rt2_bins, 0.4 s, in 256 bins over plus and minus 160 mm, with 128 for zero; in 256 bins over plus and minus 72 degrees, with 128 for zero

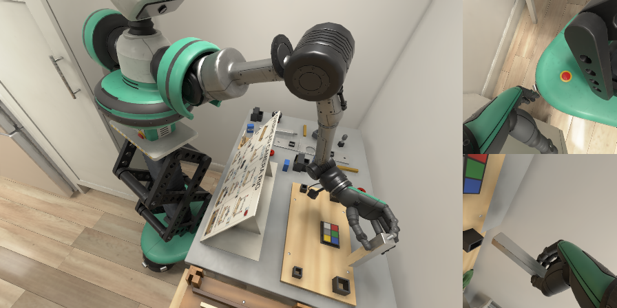R 53 -744 999, -84 -55 -4, 55 -83 -12, 18, tips 16 30 124, 21 64 125, 4 63 124, -12 61 121, -27 60 109. L 70 272 406, -64 5 -76, -74 23 64, 96, tips 15 12 123, 21 -106 124, 4 -106 125, -13 -107 122, -28 -104 102. Base. Camera -311 -604 1484, 54 44 -72, 65 -76 3

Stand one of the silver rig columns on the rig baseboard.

0 95 126 112 122 128 113 246 128 128 128 128 128 128 128 128 128 128 129 128 128 128 128 128 128 128 128 128 128 0 128 128 128 128 128 128 128 128 128 128 128 128 128 128 128 128 128 128
